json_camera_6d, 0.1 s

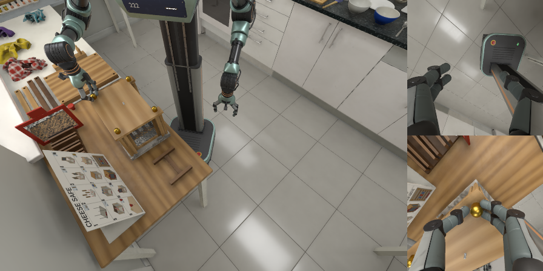R -522 -186 929, 3 51 86, 1 -86 51, 19, tips 0 -19 145, 12 17 147, -12 18 147. L 122 -137 1131, 2 51 86, -98 -16 11, 90, tips 0 54 145, 12 -53 147, -12 -53 147. Base. Camera 1734, -2 -51 -86
{"right": {"position": [-0.522, -0.186, 0.929], "rotation": [-1.000, 0.004, 0.028, 0.010, -0.862, 0.507], "gripper": 0.019, "thumb": [0.000, -0.019, 0.145], "index": [0.012, 0.017, 0.147], "middle": [-0.012, 0.018, 0.147]}, "left": {"position": [0.122, -0.137, 1.131], "rotation": [-0.195, 0.846, -0.497, -0.981, -0.159, 0.113], "gripper": 0.090, "thumb": [0.000, 0.054, 0.145], "index": [0.012, -0.053, 0.147], "middle": [-0.012, -0.053, 0.147]}, "base": [0.000, 0.000, 0.000]}

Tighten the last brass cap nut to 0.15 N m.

{"right": {"position": [-0.522, -0.187, 0.929], "rotation": [-0.977, -0.167, 0.129, 0.209, -0.845, 0.492], "gripper": 0.016, "thumb": [0.000, -0.017, 0.145], "index": [0.012, 0.016, 0.147], "middle": [-0.012, 0.016, 0.146]}, "left": {"position": [0.122, -0.137, 1.131], "rotation": [-0.195, 0.846, -0.497, -0.981, -0.159, 0.113], "gripper": 0.090, "thumb": [0.000, 0.054, 0.146], "index": [0.012, -0.052, 0.147], "middle": [-0.012, -0.053, 0.147]}, "base": [0.000, 0.000, 0.000]}
